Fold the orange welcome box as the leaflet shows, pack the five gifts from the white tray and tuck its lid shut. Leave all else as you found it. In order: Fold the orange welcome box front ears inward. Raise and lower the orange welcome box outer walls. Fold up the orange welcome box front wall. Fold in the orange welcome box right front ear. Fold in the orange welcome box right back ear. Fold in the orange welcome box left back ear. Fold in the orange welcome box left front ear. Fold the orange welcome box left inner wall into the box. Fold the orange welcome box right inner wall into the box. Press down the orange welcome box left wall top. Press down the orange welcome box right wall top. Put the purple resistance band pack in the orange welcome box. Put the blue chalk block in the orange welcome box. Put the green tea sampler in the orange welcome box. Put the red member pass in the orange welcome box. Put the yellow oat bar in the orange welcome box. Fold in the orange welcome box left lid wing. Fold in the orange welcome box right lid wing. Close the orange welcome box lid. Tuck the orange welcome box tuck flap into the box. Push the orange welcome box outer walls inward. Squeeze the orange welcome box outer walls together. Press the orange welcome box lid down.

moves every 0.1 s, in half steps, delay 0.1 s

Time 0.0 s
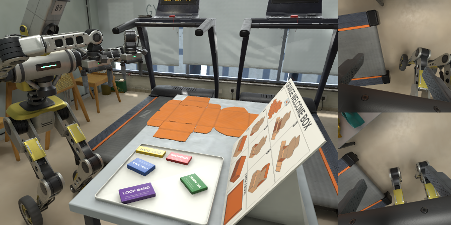C522 R425580507500600500437500422110e367532464 L449587586500600501437501423110e430563648

hold
R500496500 L500496500
R500488500e500488500 L500488500e500488500
R500476500e500476500 L500476500e500476500
R500466500e500466500 L500466500e500466500
R500456500e499460502 L500456500e501458498
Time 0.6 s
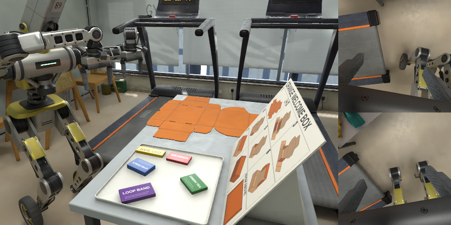C522 R425575507500600500437500422110e367528464 L449582586500600501437501423110e430559648

R500452500e499458502 L500452500e501456498
R500458500e500460500 L500458500e500458500
R500460500e500458500 L500460500e500458500
R500458500e500458500 L500458500e500458500
R500458500e500458500 L500458500e500458500
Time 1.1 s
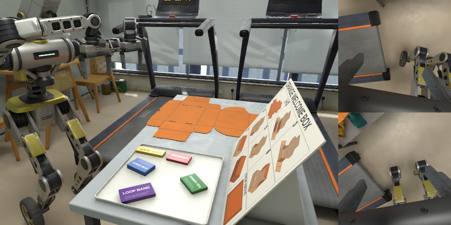C522 R425563507500600500437500422110e367516464 L449569586500600501437501423110e430547647

R500458500e500458500 L500458500e500458500
R500462500e500460500 L500462500e500460500
R500462500e500462500 L500462500e500462500
R500464500e500462500 L500464500e500464500
R500462500e500462500 L500462500e500462500
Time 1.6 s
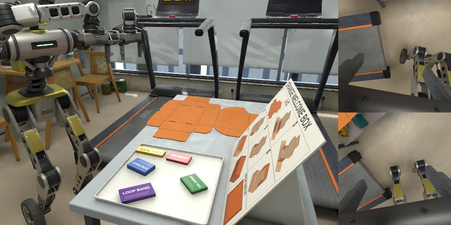C522 R425552507500600500437500422110e367505464 L449558586500600501437501423110e430536647

R500460500e500462500 L500460500e500462500
R500462500e500462500 L500462500e500462500
R500462500e500462500 L500462500e500462500
R500464500e500462500 L500464500e500462500
R500462500e500462500 L500462500e500462500
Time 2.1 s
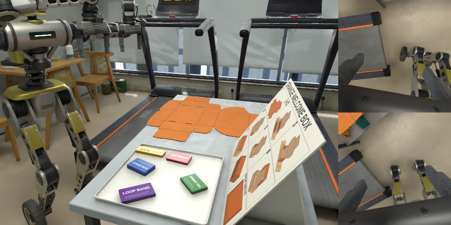C522 R425541507500600500437500422110e367494464 L449548586500600501437501423110e430525647

R500464500e501464498 L500464500e500464500
R500470500e502464497 L500472500e499468502
R500484500e501474498 L500482500e499478502
R500494500
hold
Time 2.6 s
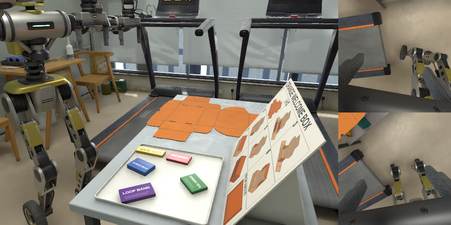C522 R424535507500600500437500422110e367487464 L449542586500600501437501423110e430518648

hold
L500498500
hold
B502500502
R500500500 B510500512
B524501527
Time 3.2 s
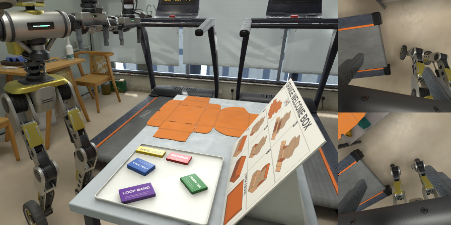C522 R425535507500600500437500422110e369487463 L449541586500600501437501422110e430518648

B539501543
R506502499 L504502501 B550502555
R504502501 B556503563
B558504566
R501500503 B556504564
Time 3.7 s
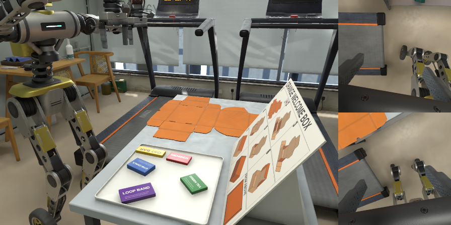C522 R453535511500600500453500412110e410487458 L462541594500600501453501412110e431519651

B550503556
B539502544
B526501530
R496498499 B511500513
R497498498 L498498499
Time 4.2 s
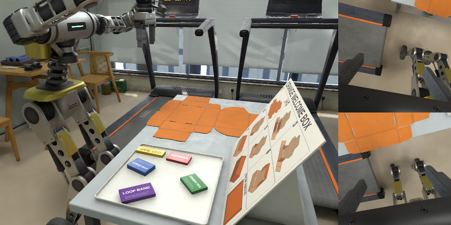C522 R478535520500600500469500405110e439487459 L472542602500600500469500405110e432519653

hold
hold
hold
hold
L498500499
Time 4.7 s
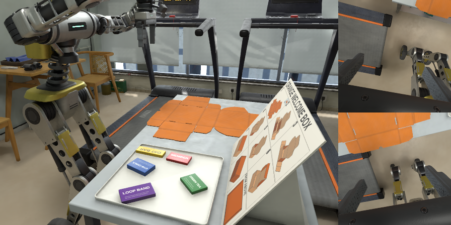C522 R477535519500600500469500405110e438487459 L472542602500600501469501405110e432518653

hold
hold
hold
R499500502
R499504509504500501500
R496508519511502502500
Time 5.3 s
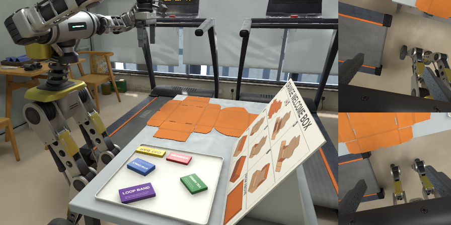C522 R477535520500600502469501405110e438488459 L472542602500600501469501405110e432518653

R494512527517504504500
R491514538523506506500e504518491
R489514548529508508500e504518491
R486514556532510510500e505524489
R483510564537512513500e505530486
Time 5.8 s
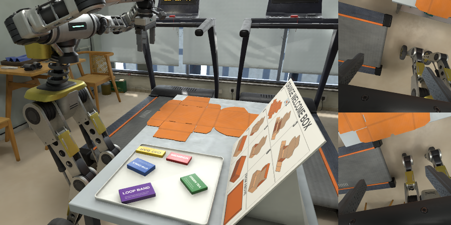C522 R474539532494597524462520410110e440493457 L472541602500600501469501405110e432518653

R480504571545514516500e508536488
R480496576548518518500e506540485
R480488579552522523500e506546485
R482476580555526530500e504550483
R485464575557530534500e505554486
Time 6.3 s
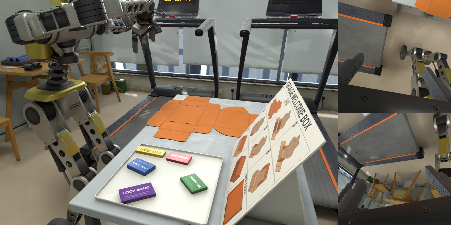C522 R469537552485574566440546435110e442504454 L472541602500600501469501405110e432518653

R493454568559534538500e499556480
R502444557560536543500e498562482
R514436543560538551500e495564482
R527434528561542556500e493566485
R540438513560544561500e489570485
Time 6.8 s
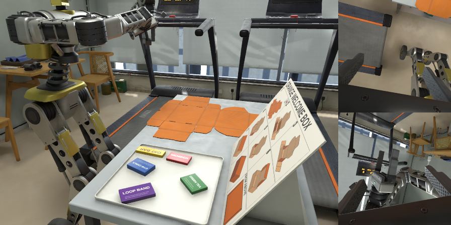C522 R471521566495521598406533488110e441520449 L472542602500600501469500405110e432519653

R553444493561544563500e484570484
R566458475560544568500e482570488
R575476457557544573500
R581496442556546574500
R581520432553546575500
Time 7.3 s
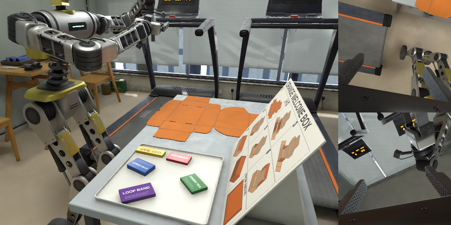C522 R489512558538478590412463529110e436538446 L472542602500600501469500405110e432519653

R576546421551546578500
R566568414548546579500
R554590411545546577500
R539604411540546573500e462554496
R521610410534546567500e460548495
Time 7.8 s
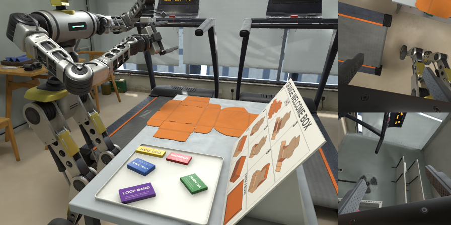C522 R506533535584493554477406524110e426555444 L472541602500600501469501405110e432518653

R507604405526546557500
R493598403518546548500
R482590403512546542500
R471584408510544538500
R462578414507542536500e461534500
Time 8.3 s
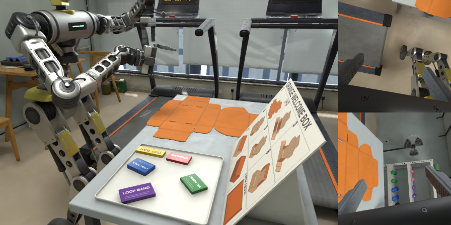C522 R503559509594529517528404505110e414566442 L472542602500600501469500405110e432518653

R457572422503538534500e462532503
R452566428503536531500
R450558434502532528500
R452548443500528524500
R456540451498526521500
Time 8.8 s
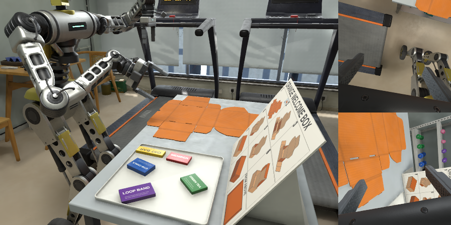C522 R489577490583555490553416488110e404572441 L472541602500600501469501405110e432518653

R460530456499522516500e478514504
R466524465498518513500e479514503
R473518472498514511500e486508503
R480510479499510509500
R488506489499506504500
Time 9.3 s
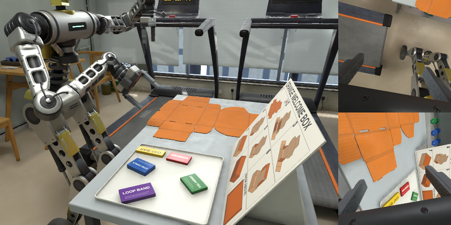C522 R481583481573564477561423480110e399575441 L472541602500600501469501405110e432518653

hold
hold
R500500500500500500460 L512514493492488497460
R500500500500500500460 L525526485486476493460
R500500500500500500460 L530532484482470490460
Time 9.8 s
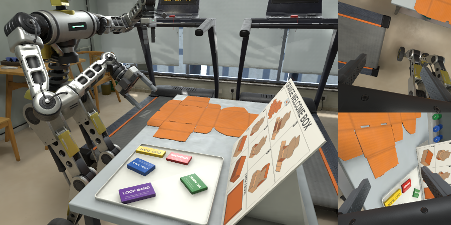C522 R480583480573564476561423480070e399575441 L474544600503600495477496403071e431521653

R500500500500500500466 L529530486482470490465
L527530485481470492500
L530530484481470492500
L530530484482470490500
L530528484484472491500
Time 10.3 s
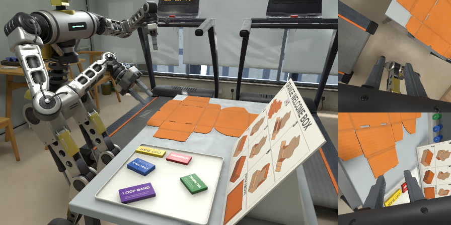C522 R480583480573564476561423480036e399575441 L482553596514597481504480402036e428530653

L530528484484472491500
L531530487482470490500
L529530486482470490500
L529528486482472490500
L531528487482472490500e483524496
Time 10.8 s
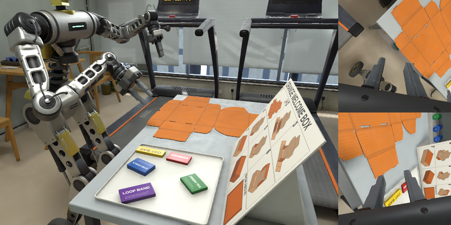C522 R480583480573564476561423480036e399575441 L491561592529591472528464411036e424538652

L531528487482470490500
L531528487482470490500
L531528487482470490500
L531528487482472490500
L531528487482472490500
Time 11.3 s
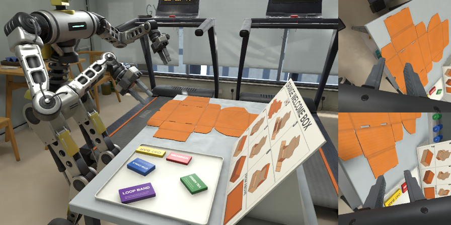C522 R480583480573564476561423480036e399575441 L499569589545583467547447429036e421545650

L530528489482470490500
L530528489481470492500
L531526490481470492500e495530487
L531528490484470491500
L528528490484472491500
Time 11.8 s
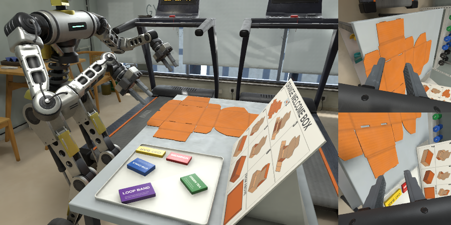C522 R480583480573564476561423480036e399575441 L508577586561574469559433455036e419554646

L530526491482472490500
L530528491482470490500
L527526489484472491500
L517516492490484493500
hold
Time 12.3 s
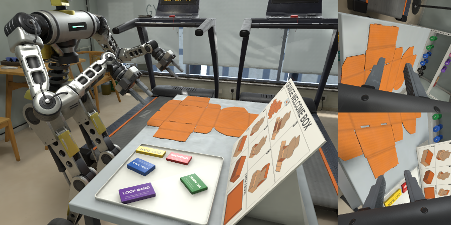C522 R480583480573564476561423480036e399575441 L515583583573564475561423479036e418567636

L499502502500500500500
hold
R502506501 L499506497
R509538504 L504538491
R518572510 L507572483
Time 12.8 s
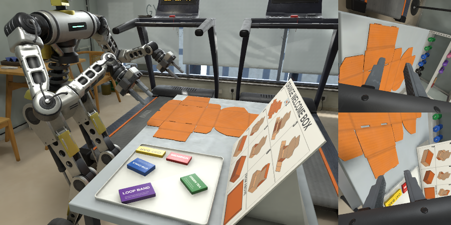C522 R481586481573564476561423480036e398576441 L515587583573564475561423479036e417568635

R523588513 L508588481500498500500e488530468
R520586514500498500500 L506586480
R514574512 L504572483
R509558508 L502556489
R505542506 L500542493
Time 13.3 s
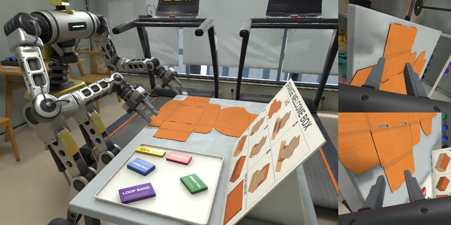C522 R486607484573564476561423480036e395579445 L517607578573564476561423480036e414576627

R502532504 L498532496
R501518503 L498518499
hold
hold
Le497508491
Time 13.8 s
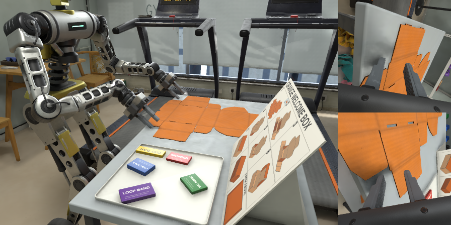C522 R486611484573564476561423480036e395580447 L517611578573564476560423480035e413577625

Le487522469
Le481532450
Le477534441
Le481532436
Le483530433
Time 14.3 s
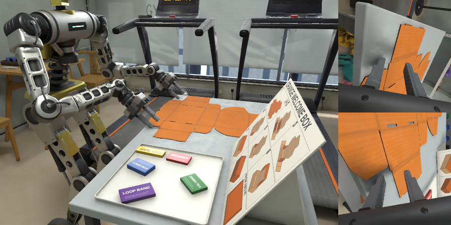C522 R486611484573564476561423480036e395580447 L517611578573564476560423480035e408584613

Le485526429
Le489522427
Le495514441
hold
hold
